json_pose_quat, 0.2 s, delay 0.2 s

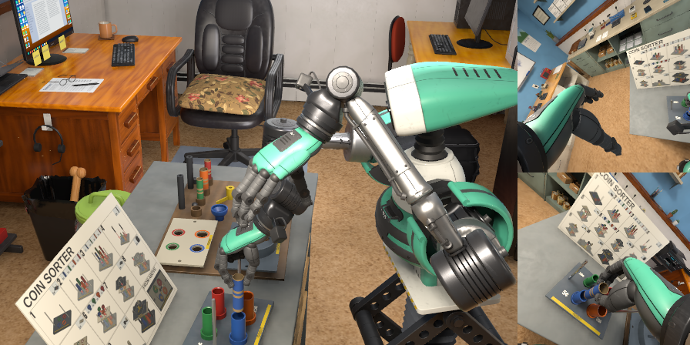R 465 116 183, 0 0 -100, 98 -18 -1, 16, tips 15 30 125, 24 61 126, 6 61 125, -11 43 56, -22 42 51. L 425 331 480, 0 -1 -100, -96 -26 0, 96, tips 15 12 123, 21 -106 124, 4 -106 125, -13 -107 122, -28 -104 102. Base. Camera 548 1185 977, -10 -89 -45, -99 11 1
{"right": {"position": [0.465, 0.116, 0.183], "rotation": [0.003, -0.769, -0.639, 0.001], "gripper": 0.016, "thumb": [0.015, 0.030, 0.125], "index": [0.024, 0.061, 0.126], "middle": [0.006, 0.061, 0.125], "ring": [-0.011, 0.043, 0.056], "little": [-0.022, 0.042, 0.051]}, "left": {"position": [0.425, 0.331, 0.480], "rotation": [0.002, 0.795, -0.607, 0.003], "gripper": 0.096, "thumb": [0.015, 0.012, 0.123], "index": [0.021, -0.106, 0.124], "middle": [0.004, -0.106, 0.125], "ring": [-0.013, -0.107, 0.122], "little": [-0.028, -0.104, 0.102]}, "base": [0.000, 0.000, 0.000]}

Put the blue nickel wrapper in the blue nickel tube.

{"right": {"position": [0.465, 0.115, 0.175], "rotation": [0.014, -0.769, -0.639, -0.006], "gripper": 0.001, "thumb": [0.017, 0.044, 0.121], "index": [0.023, 0.053, 0.124], "middle": [0.006, 0.057, 0.123], "ring": [-0.011, 0.044, 0.055], "little": [-0.021, 0.041, 0.051]}}
